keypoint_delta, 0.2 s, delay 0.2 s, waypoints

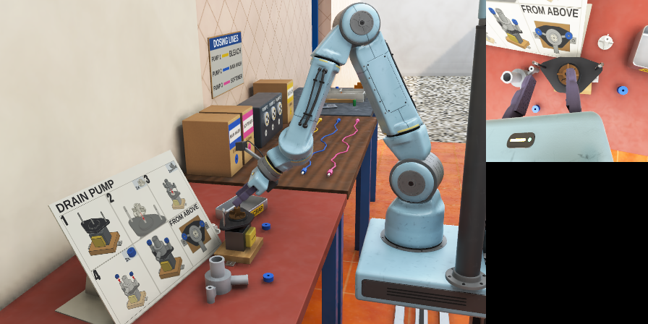R -30 476 1224, -75 66 9, 13 0 99, 52. Base. Camera 643, -2 30 95, 100 5 0

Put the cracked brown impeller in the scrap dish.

R500501504500500502501500502 B500501500
